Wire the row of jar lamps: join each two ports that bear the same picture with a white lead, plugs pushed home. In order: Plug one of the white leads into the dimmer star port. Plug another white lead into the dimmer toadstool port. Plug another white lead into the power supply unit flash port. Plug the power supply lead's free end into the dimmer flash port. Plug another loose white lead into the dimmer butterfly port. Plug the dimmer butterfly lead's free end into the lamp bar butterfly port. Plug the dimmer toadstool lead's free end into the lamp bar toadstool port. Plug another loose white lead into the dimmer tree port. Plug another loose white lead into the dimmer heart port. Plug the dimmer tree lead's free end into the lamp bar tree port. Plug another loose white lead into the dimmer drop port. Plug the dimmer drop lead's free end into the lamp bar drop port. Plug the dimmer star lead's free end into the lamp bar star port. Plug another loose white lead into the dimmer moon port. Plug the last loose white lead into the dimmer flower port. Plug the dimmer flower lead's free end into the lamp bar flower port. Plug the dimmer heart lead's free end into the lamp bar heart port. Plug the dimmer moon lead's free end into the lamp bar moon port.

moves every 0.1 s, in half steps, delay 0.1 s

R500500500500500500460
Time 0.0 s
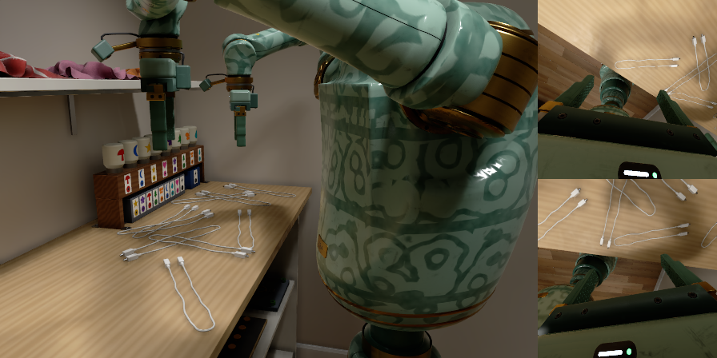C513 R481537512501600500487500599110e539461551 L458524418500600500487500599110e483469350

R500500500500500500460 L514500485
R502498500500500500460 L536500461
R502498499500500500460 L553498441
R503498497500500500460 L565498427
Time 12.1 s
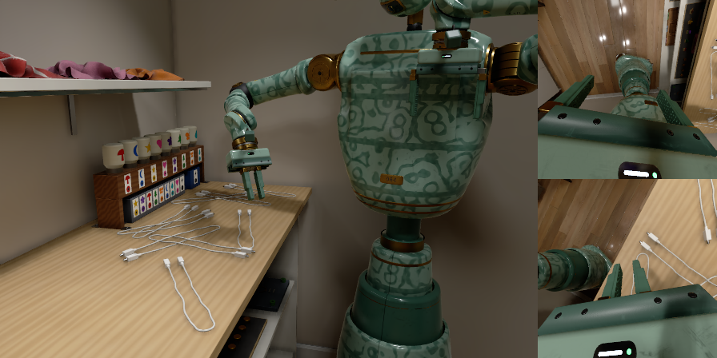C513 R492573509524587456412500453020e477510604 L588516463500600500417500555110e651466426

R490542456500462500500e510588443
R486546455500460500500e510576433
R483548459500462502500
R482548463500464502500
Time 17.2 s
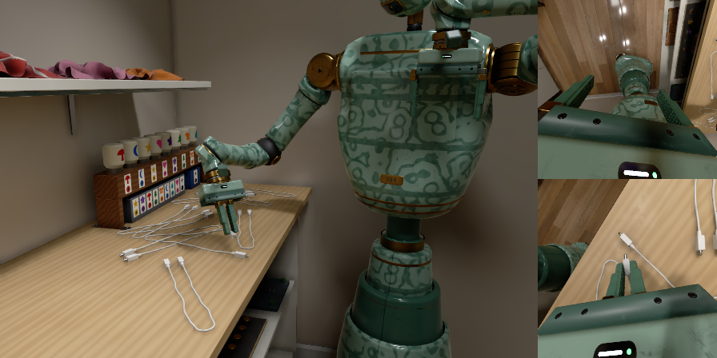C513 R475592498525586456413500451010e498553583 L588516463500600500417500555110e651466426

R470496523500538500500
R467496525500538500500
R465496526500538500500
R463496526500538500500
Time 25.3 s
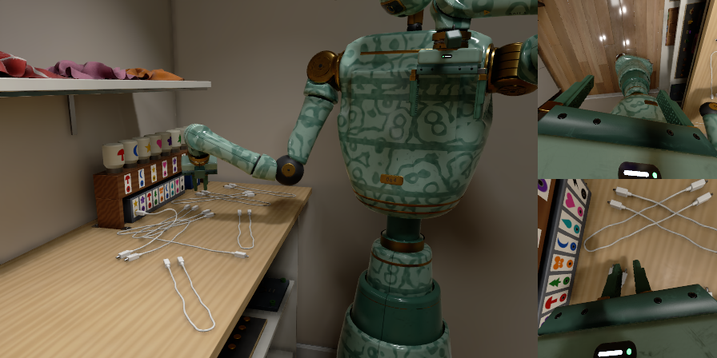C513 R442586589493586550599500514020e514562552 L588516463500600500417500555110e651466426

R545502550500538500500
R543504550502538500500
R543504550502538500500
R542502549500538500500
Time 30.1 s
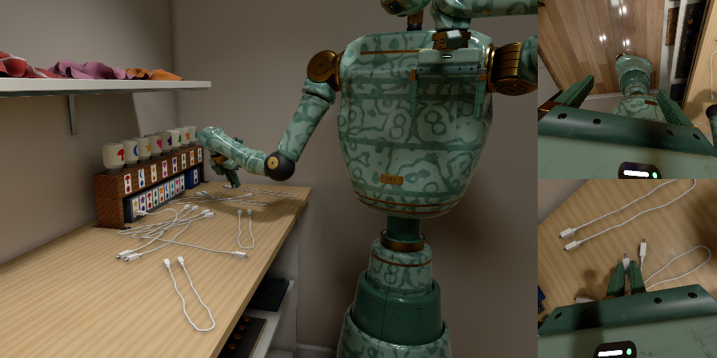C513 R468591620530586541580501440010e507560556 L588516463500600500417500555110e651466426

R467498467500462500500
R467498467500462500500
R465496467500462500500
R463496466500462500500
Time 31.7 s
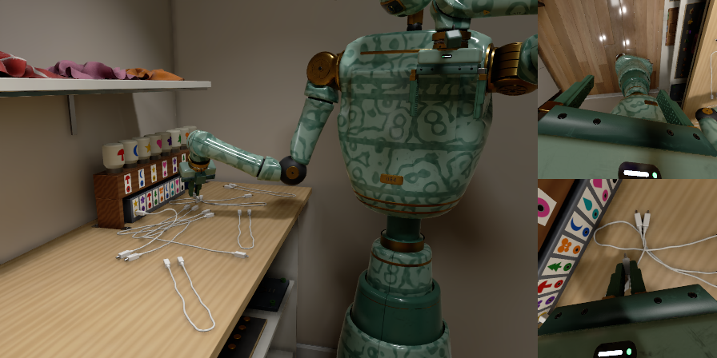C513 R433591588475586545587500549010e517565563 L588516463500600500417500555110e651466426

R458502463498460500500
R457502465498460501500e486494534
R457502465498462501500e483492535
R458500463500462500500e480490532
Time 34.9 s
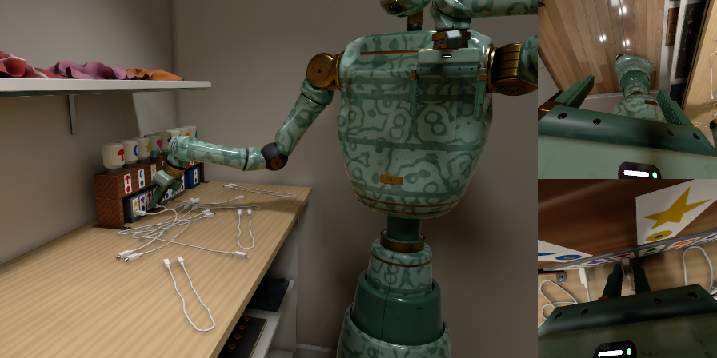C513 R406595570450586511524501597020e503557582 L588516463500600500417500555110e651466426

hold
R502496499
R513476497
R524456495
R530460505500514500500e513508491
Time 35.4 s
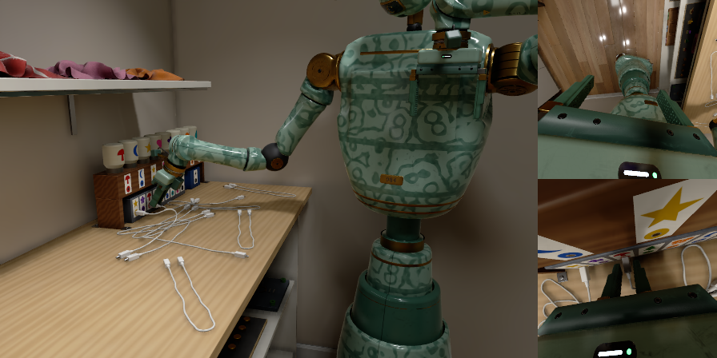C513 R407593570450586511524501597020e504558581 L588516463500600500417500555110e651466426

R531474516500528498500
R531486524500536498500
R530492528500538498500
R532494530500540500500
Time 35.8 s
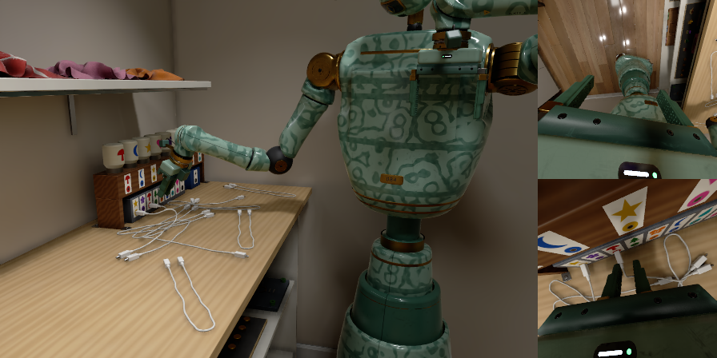C513 R414587572453586519540501592020e507560578 L588516463500600500417500555110e651466426

R533496533500540500500
R531498534500538500500
R530500536502538499500
R530500536502538499500
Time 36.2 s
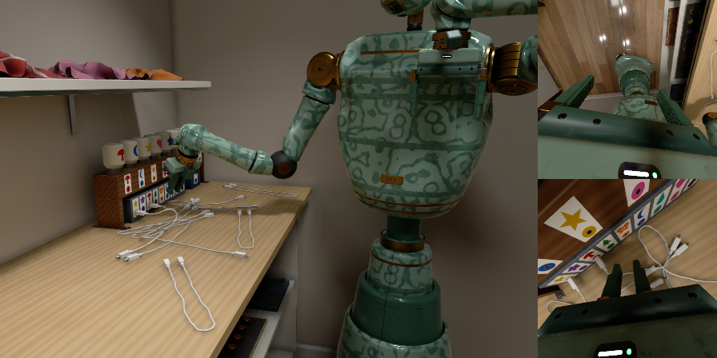C513 R421586580462586533567501574020e510562569 L588516463500600500417500555110e651466426

R530500536500538500500e502502482
R528502538500538500500
R524506537500538498500
R522508536500538498500
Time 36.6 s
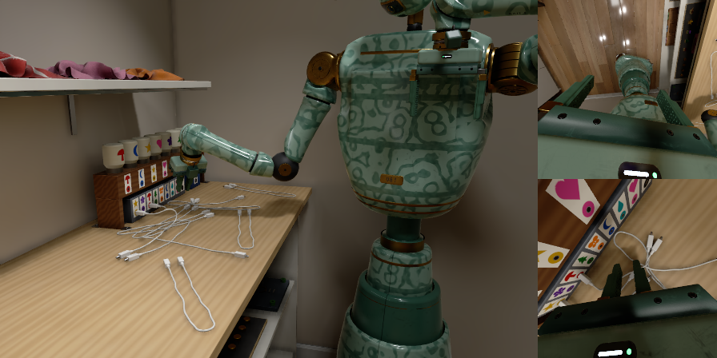C513 R427586587471586541583501555020e511563566 L588516463500600500417500555110e651466426

R520510536500536500500
R518512537500538500500
R516514535500538500500
R513514532500538500500
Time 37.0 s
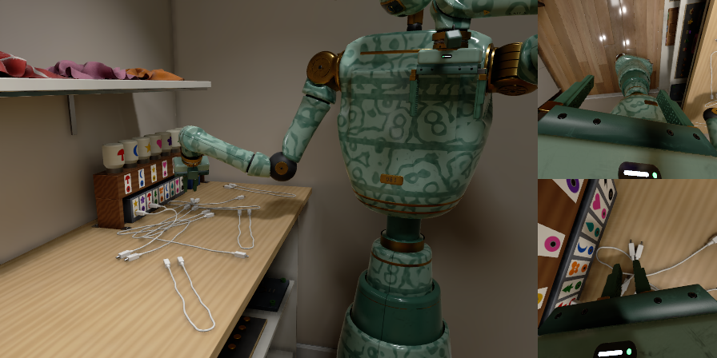C513 R431589595485587547596501529020e509561563 L588516463500600500417500555110e651466426

R511514531502538499500e478488499
R510514527500538498500e475486502
R507512522500532500500e476486498
R503506513500520500500
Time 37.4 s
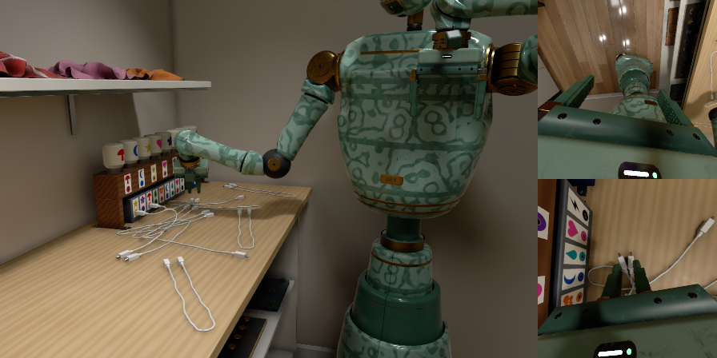C513 R433592602499587550600500501020e504559562 L588516463500600500417500555110e651466426

hold
hold
hold
hold
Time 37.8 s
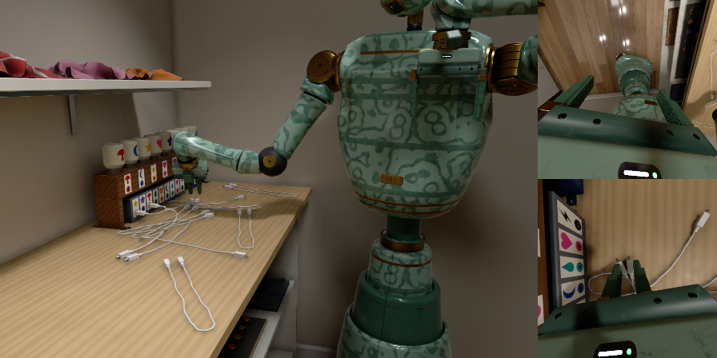C513 R434593604504587550600500492020e502557561 L588516463500600500417500555110e651466426

R517512506500508508500
R531522510501516513500
R525524508502512509500
R510522502
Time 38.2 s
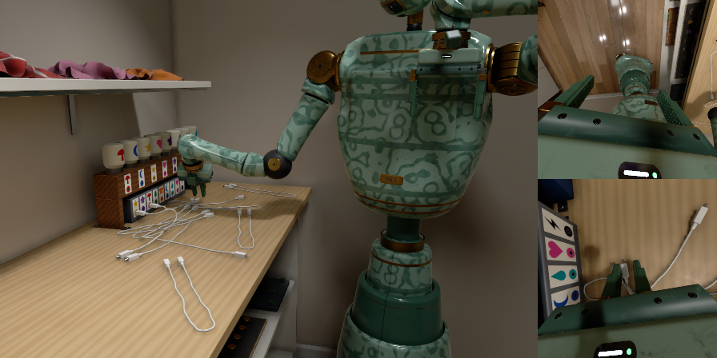C513 R438596605502587550599506485020e505560561 L588516463500600500417500555110e651466426

R502516500
R500508500
R509506498
R519506496
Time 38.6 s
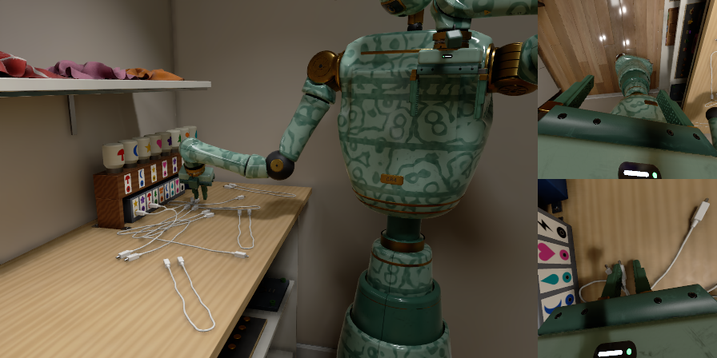C513 R438598605502586550599507484021e507561562 L588516463500600500417500555110e651466426

R528506496
R532506497
R530506497
R530510497
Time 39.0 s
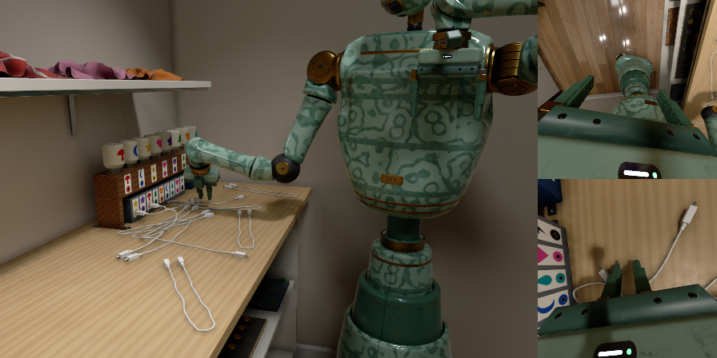C513 R444598604501586550599508485020e513563559 L588516463500600500417500555110e651466426

R516506500
R506496499
R502484499e498500501
R496474499
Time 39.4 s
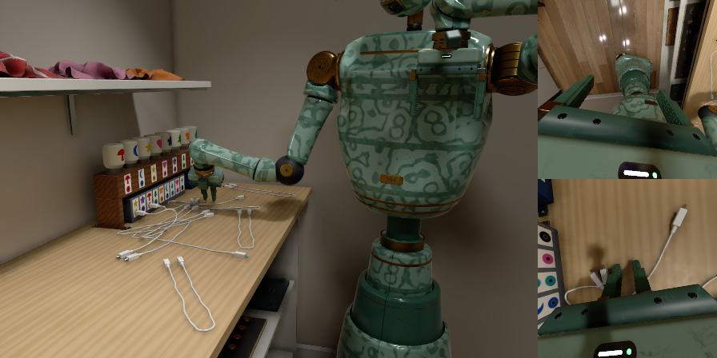C513 R446599604502587550599506485020e515564559 L588516463500600500417500555110e651466426

R478472499499500496500
R462478495498500489500
R470486495
hold
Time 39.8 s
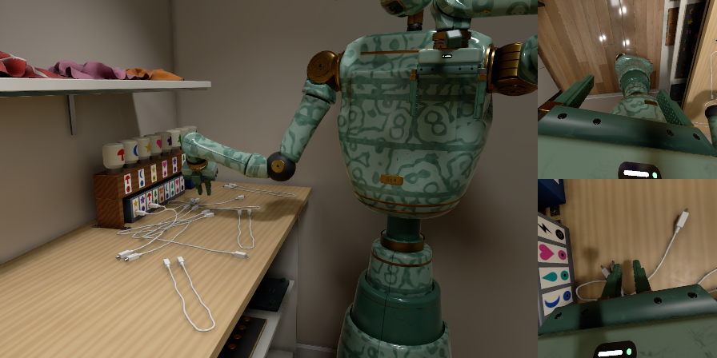C513 R441593603506587550599502485020e508561558 L588516463500600500417500555110e651466426

hold
hold
R489496502498498500500
R477492503499496498500
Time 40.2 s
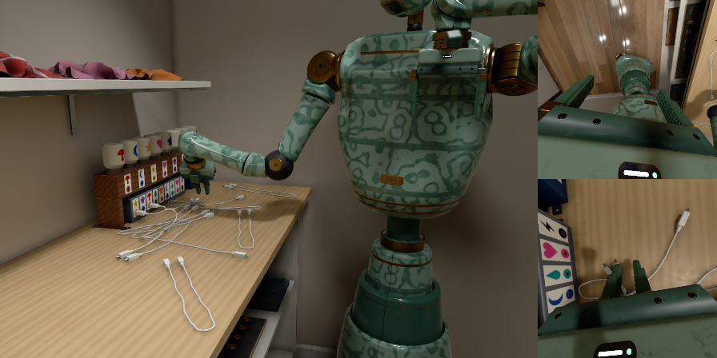C513 R441593603506587550599501485020e506560558 L588516463500600500417500555110e651466426

R472498504500496498500
R474504504500496500500
hold
R496502501
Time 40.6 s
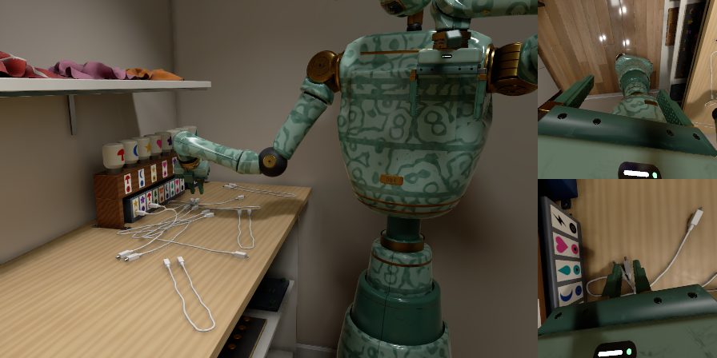C513 R435593603506587549599500488020e502558560 L588516463500600500417500555110e651466426

hold
hold
R515510508501498506500
R528522513501496513500
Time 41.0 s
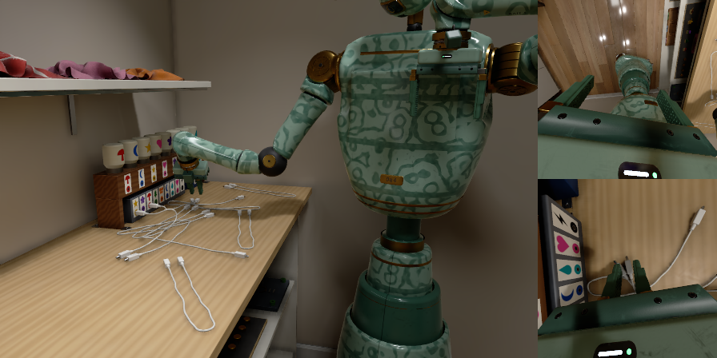C513 R435593604505587549599501488020e501557560 L588516463500600500417500555110e651466426

R522524512
R507520504
R500514500
R500508500
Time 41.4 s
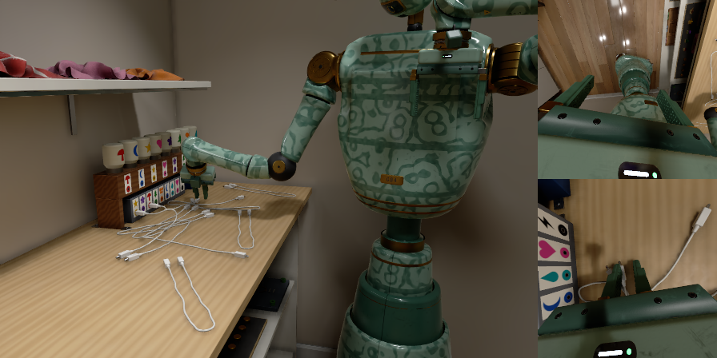C513 R438598605500587550599506490020e508561562 L588516463500600500417500555110e651466426

R510504500
R521504499500500500500e520510503
R525506498
R527506498
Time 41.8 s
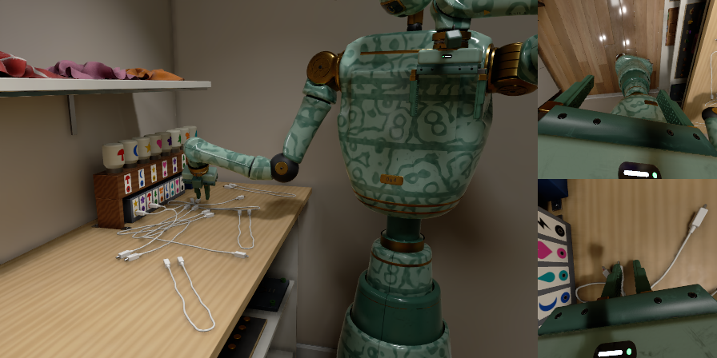C513 R441598605499587550599507490021e511562562 L588516463500600500417500555110e651466426

R527506498
R525508500
R514506501
R506498499
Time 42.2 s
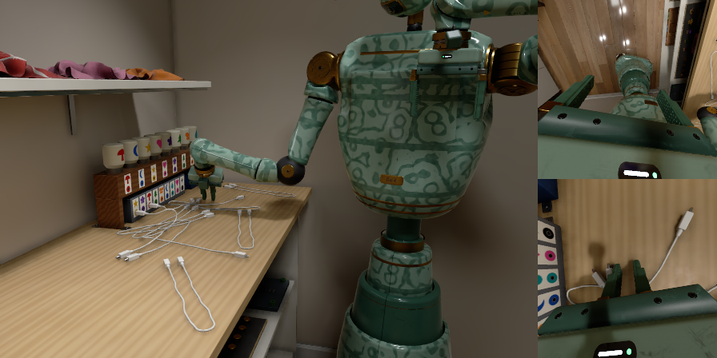C513 R446599605499587550599507490020e515564561 L588516463500600500417500555110e651466426

R502484499
R496472499500500498500
R479472495499500494500
R465478491498500489500
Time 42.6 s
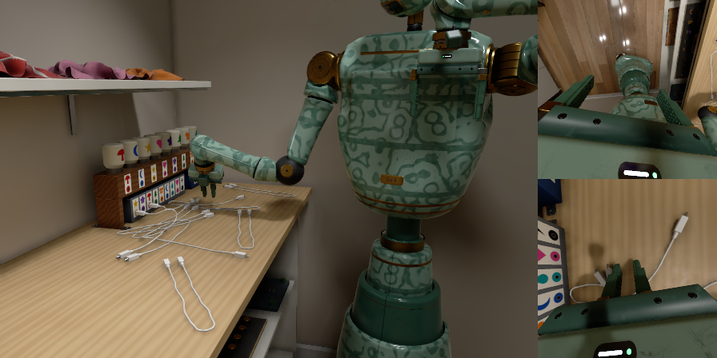C513 R445595604500587550599506490020e515564560 L588516463500600500417500555110e651466426

R473488493
R488494497
hold
hold
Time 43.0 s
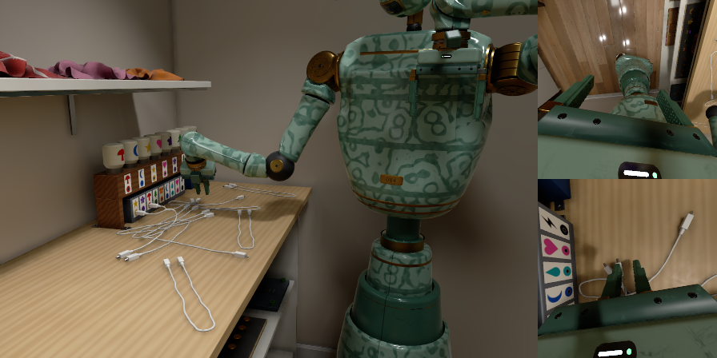C513 R441593603504587549599501490020e507560558 L588516463500600500417500555110e651466426

R496510509501498504500
R490522516502496509500
R493524513502496509500
R497522505
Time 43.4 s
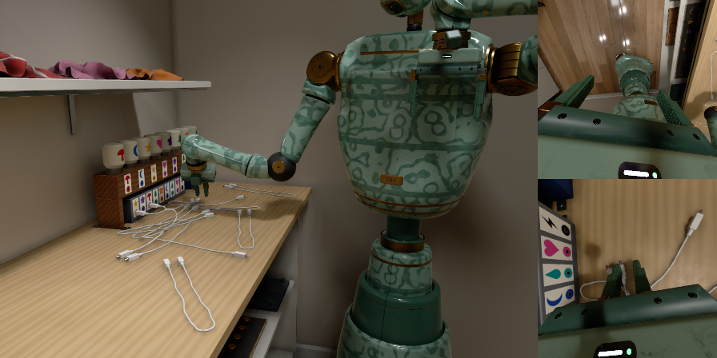C513 R439596605500586550599505491020e508561561 L588516463500600500417500555110e651466426

R500514500
R502506500
R515504499e513506505
R527504498
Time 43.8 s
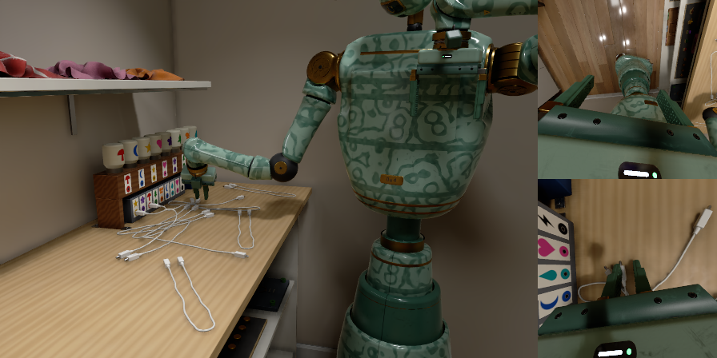C513 R440598605498586551599507492021e511563563 L588516463500600500417500555110e651466426

R533506498
R532504497
R523508499
R510504502
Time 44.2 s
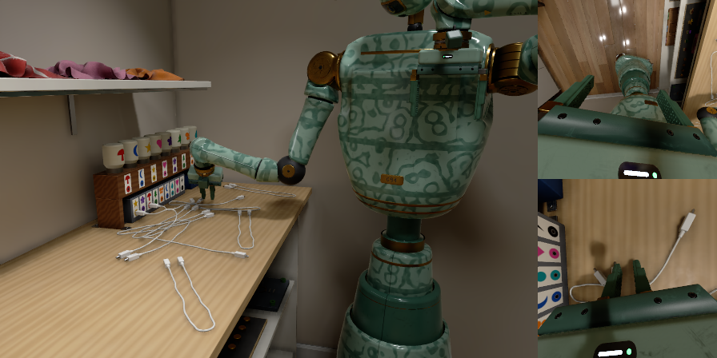C513 R445598604498586551599507492020e516564562 L588516463500600500417500555110e651466426

R502488500
R499474498499500498500
R481470493499500494500
R465476491500500490500
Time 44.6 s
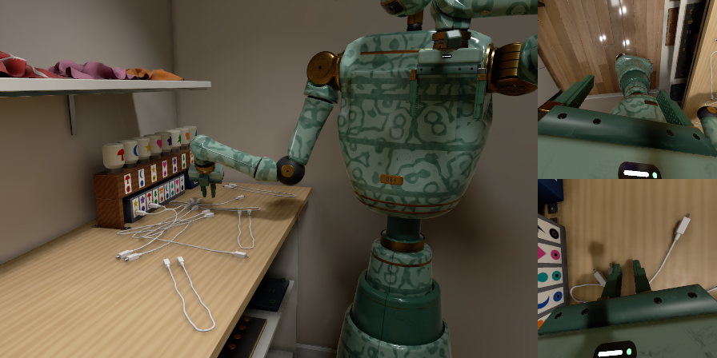C513 R445595604499587550600506492020e515564560 L588516463500600500417500555110e651466426

R471486493500500492500
R490494498
hold
hold
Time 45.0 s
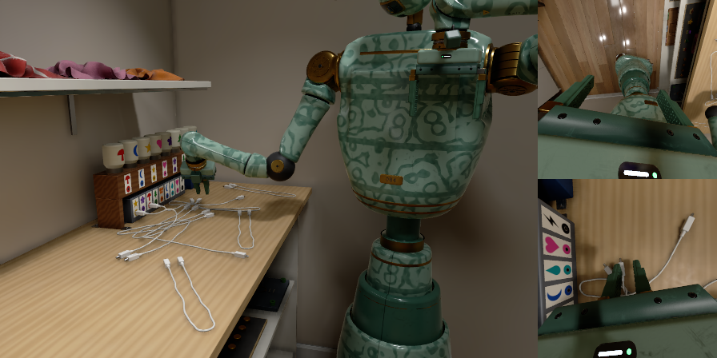C513 R441593603503586550600501492020e508561559 L588516463500600500417500555110e651466426

R489504512500512500500
R480510522498522500500
R486520517498516500500
R497528505
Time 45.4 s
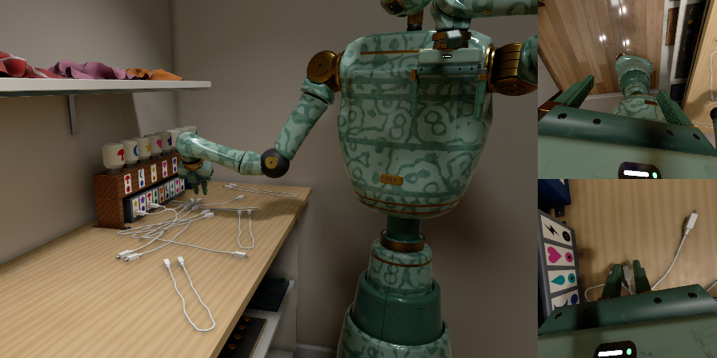C513 R438594606508587549598501482020e503558560 L588516463500600500417500555110e651466426

R501526502
R500520500500500502500e507506514
R497514489
R497508479
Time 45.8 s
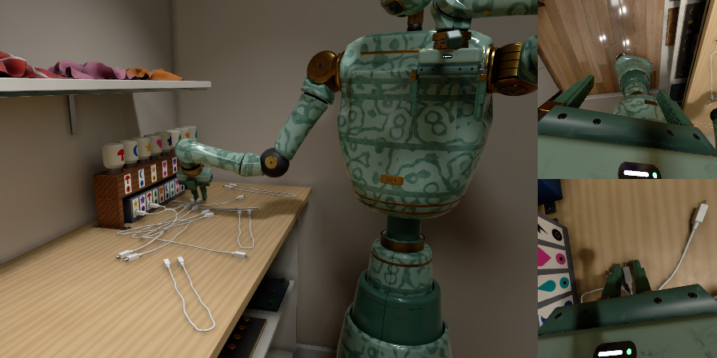C513 R438600606509587549598501481020e503559562 L588516463500600500417500555110e651466426

R496502481
hold
hold
hold
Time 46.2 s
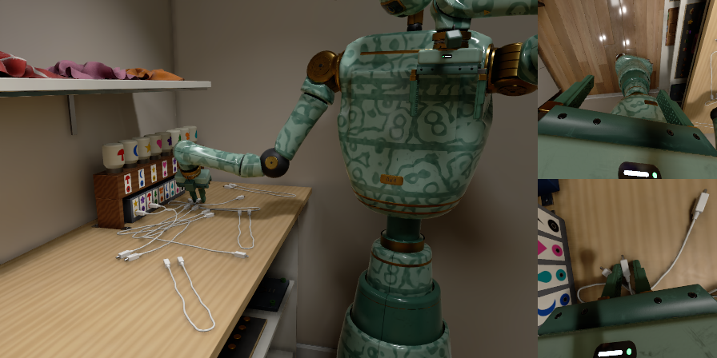C513 R437600603508587549598501481020e503559561 L588516463500600500417500555110e651466426

hold
hold
hold
hold
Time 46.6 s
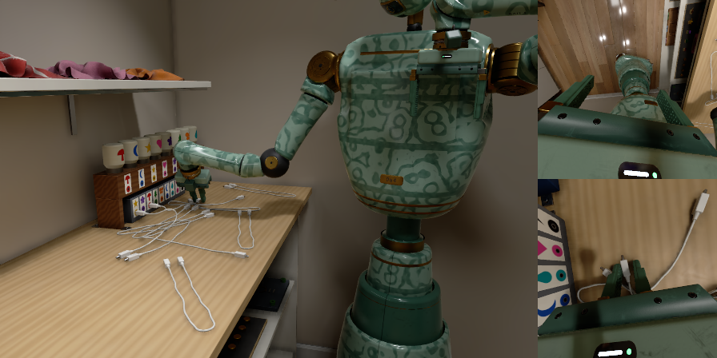C513 R437600603508587549598501481020e503559561 L588516463500600500417500555110e651466426

hold
hold
hold
hold
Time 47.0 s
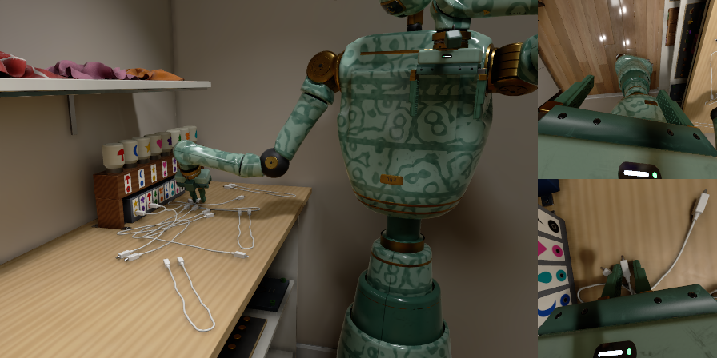C513 R437600603508587549598501481020e503559561 L588516463500600500417500555110e651466426

hold
R502500500500500500479
hold
hold
hold
